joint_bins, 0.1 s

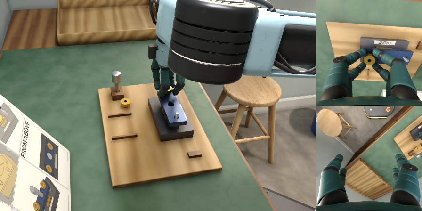R joints 128 30 -108 80 -59 98 137, 499 -147 1115, 0 0 -100, 0 100 0, 112, tips 19 -66 131, 19 66 131, -19 66 131, -19 -66 131. L joints 104 47 -110 111 95 -77 17, 440 171 886, -1 0 -100, -71 71 0, 13, tips 18 14 131, 19 -15 131, -19 -15 131, -19 14 131. Torso joints 645. Camera 179 743 1334, 34 -70 -63, -88 -47 4

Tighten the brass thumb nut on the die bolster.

128 128 128 128 128 128 128 255 128 128 128 128 128 128 128 128 128 128 128 128 128 128 128 128 128 128 173 30 128 128 128 128 128 128 128 128 128 128 128 128 128
